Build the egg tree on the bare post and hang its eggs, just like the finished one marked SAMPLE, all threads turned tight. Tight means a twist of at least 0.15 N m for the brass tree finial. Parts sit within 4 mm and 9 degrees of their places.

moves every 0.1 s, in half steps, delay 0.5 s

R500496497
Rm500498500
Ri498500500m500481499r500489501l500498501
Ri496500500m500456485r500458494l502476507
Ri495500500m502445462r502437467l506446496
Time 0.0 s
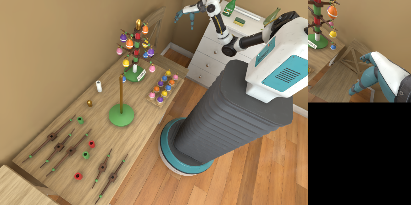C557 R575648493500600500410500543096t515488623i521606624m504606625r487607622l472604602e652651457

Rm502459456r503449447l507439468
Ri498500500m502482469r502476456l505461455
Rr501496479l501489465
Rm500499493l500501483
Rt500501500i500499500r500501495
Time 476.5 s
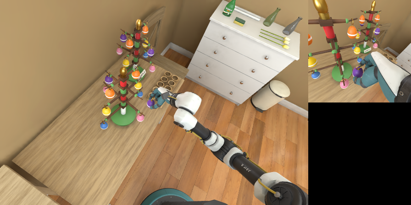C557 R524662346451587493486500599020t515522625i515570626m507543569r490541561l479540555e602674292

hold
hold
hold
hold
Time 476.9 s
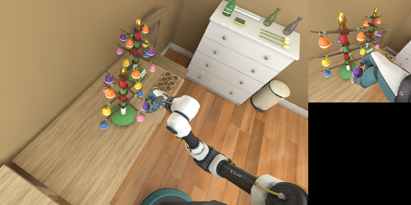C557 R519656338451587493487501599020t516522624i515571626m507543568r490541561l479540555e590675287

hold
R500496497
hold
hold
hold
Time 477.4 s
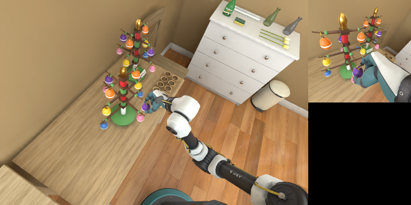C557 R519656338451587493487501599020t516522624i515571625m507543568r490541561l479540555e590675286

R490496504
R480498510
R472500514
R472500517
R472500517
R475502517
R484506512
R491508505
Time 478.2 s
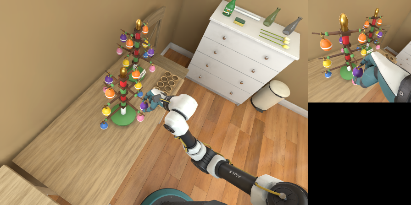C557 R517656339451587493487501599020t516522624i515571625m507543568r490541561l479540555e588674286

R497504500
hold
hold
R500498497t500502500i500498500
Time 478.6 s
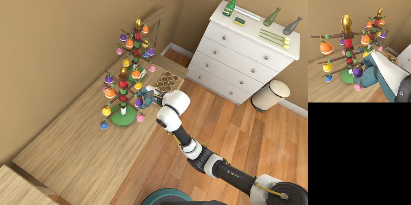C557 R511657343451587493487501599020t516522624i515571625m507543568r490541561l479540555e583672286

R500500497t500499500i500499500
R500500497500498500500t500498500i500502500
R503498497t500496500i500504500
R511492498t500491500i500510500m500500502r500500501l500500501
R523488499t500493500i500508500m500500504r500499503l500499502
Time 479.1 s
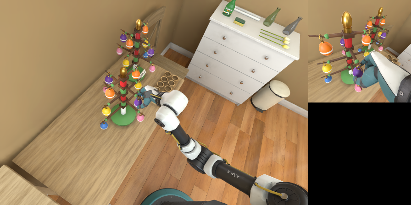C557 R510658344451587493487501599020t516522624i515571625m507543568r490541561l479540555e583672286

R537484502m500500505l500499503
R545482506r500499503
R545486514500498500500r500500502l500500502
R537498523500492497500m499500501r500500502
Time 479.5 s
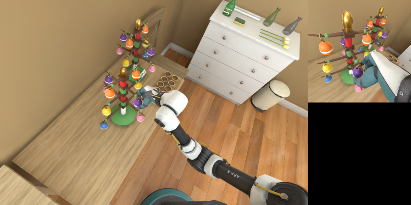C557 R511659344451587493486501599024t516519624i515574626m507543568r490541561l479540555e584672286

R523516544502484496500
R513532563500478494500
R509544580500474494500
R507548590500472494500
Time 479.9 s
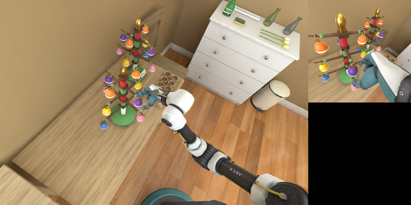C557 R517656345451587493487501599034t515513624i515581626m507543573r490540564l478539558e591672291

R507548595499474496500
R506548597496476496500
R503552594497480497500
R498556588500482497500
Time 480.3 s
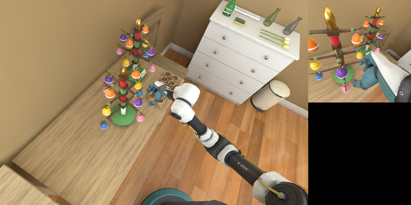C557 R523661355455588487475501597034t515513624i515581626m506543574r490540566l478540559e607665302

R491560575506486500500
R488556559510490502500
R489544539510494502500
R492526521508498501500
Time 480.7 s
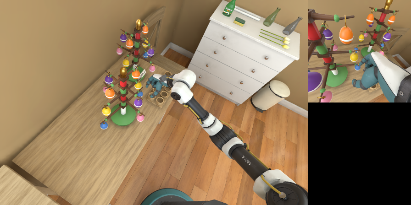C557 R524670372461590478459504591034t515513624i515581626m506543574r490540566l478540559e606659307

R494510505
R499502499503500500500
hold
R500496497
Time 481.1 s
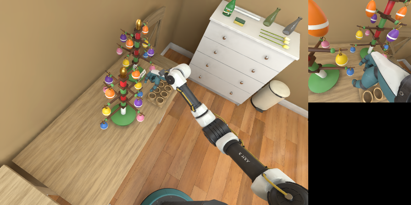C557 R524683388464590476450503587034t515513624i515581626m506543574r490540566l478540559e595652310

hold
hold
hold
hold
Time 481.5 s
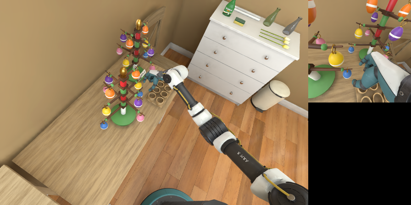C557 R523687392464591478449500586034t515513624i515581626m506543574r490540566l478540559e591651310

hold
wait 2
R502496496
R503496495
hold
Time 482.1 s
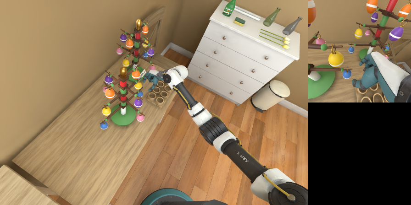C557 R523687392464591478449500586034t515513624i515581626m506543574r490540566l478540559e591651310

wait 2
R495498488
R490502480
R483506469
R481508466
R482506468
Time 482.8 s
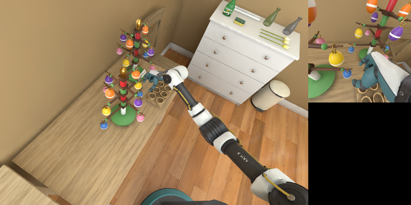C557 R523687391464591478449500586034t515513624i515581626m506543574r490540566l478540559e592651310

R489506472
R498500480
R505498488
R506494495
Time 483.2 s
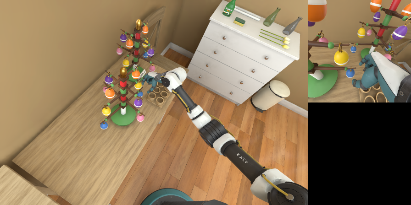C557 R520688387464591479449500586034t515513624i515581626m506543574r490540566l478540559e592655308

R504498496
hold
R502496496i500499500
hold
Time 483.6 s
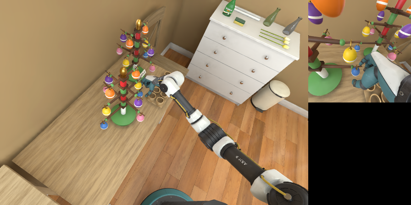C557 R518690383464591479449500586034t515513624i515581626m506543574r490540566l478540559e594658306

hold
hold
hold
hold
R502494496
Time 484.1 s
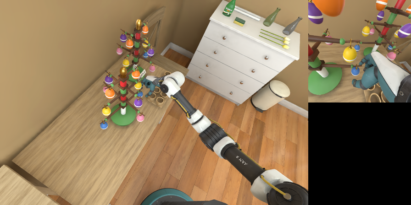C557 R519690383464591478449500586034t515513624i515581626m506543574r490540566l478540559e594658306

R503494495i501498499
hold
hold
hold
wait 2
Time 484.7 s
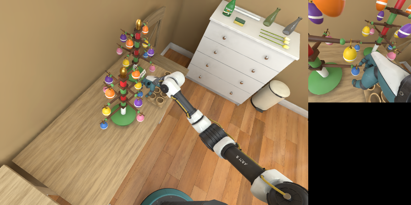C557 R519690383464591478449500586034t515513624i515581626m506543574r490540566l478540559e594658306

Ri499499501
hold
hold
hold
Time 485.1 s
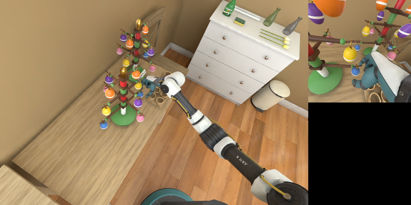C557 R519690383464591478449500586034t515513624i516580625m506543574r490540566l478540559e595658306

R501496499
R500496503
R501492510
R516486521
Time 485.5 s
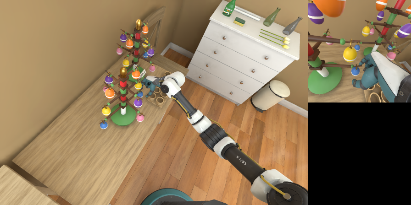C557 R519690383464591478449500586034t515513624i515581626m506543574r490540566l478540559e595658306

R535478528
R551464519i500501500
R557454501
R561444481
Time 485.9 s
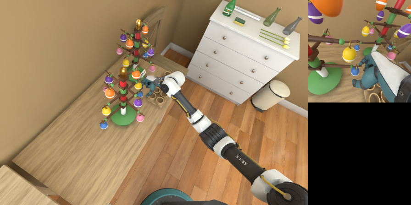C557 R519690384464591478449500586034t515513624i515580626m506543574r490540566l478540559e594658306

R561440470
R547450469
R531466478
R513482488
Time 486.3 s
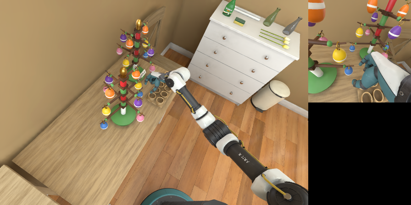C557 R526685388464591479449500586034t515513624i515580626m506543574r490540566l478540559e598655309

R505492493
hold
hold
hold
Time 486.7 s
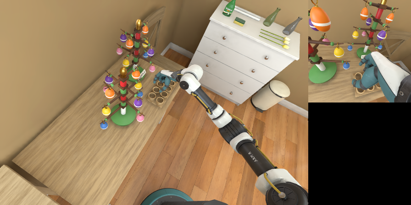C557 R537675383464591479449500586034t515513624i515580626m506543574r490540566l478540559e616653312

hold
hold
hold
hold
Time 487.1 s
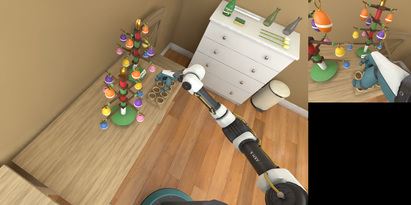C557 R538674382464591478449500586034t515513624i515580626m506543574r490540566l478540559e620652312

hold
hold
hold
hold
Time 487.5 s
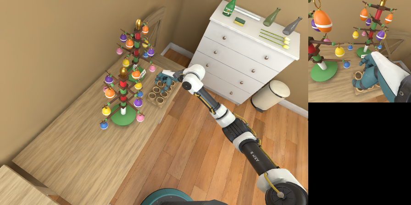C557 R538674382464591478449500586034t515513624i515580626m506543574r490540566l478540559e620652312

hold
hold
hold
hold
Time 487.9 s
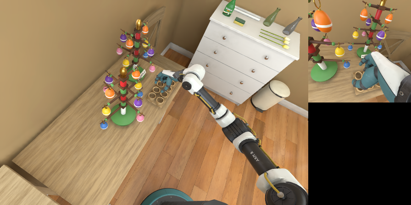C557 R538674382464591478449500586034t515513624i515580626m506543574r490540566l478540559e620652312

done
